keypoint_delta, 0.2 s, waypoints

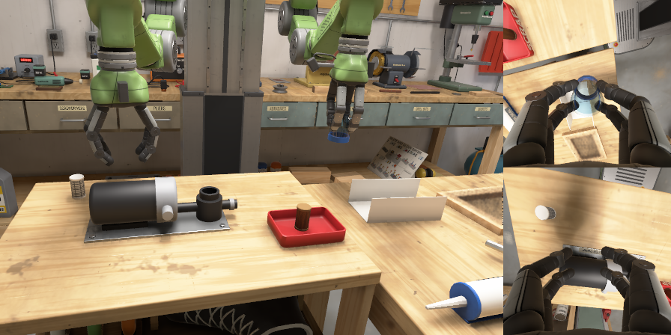R -216 236 624, 1 100 0, 90 -1 43, 42, tips 18 -29 147, 18 29 147, -18 29 147, -18 -29 146. L 209 196 780, 0 100 0, 0 0 100, 24, tips 19 20 145, 18 -20 145, -18 -20 145, -18 20 145. Base. Camera 348, 2 37 93, 100 -6 0

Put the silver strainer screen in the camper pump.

R449501509494499499502500503t500500500i500500500m500500500r500500500 L500500500500500485500500515t498478491i506534482m506533484r506467483
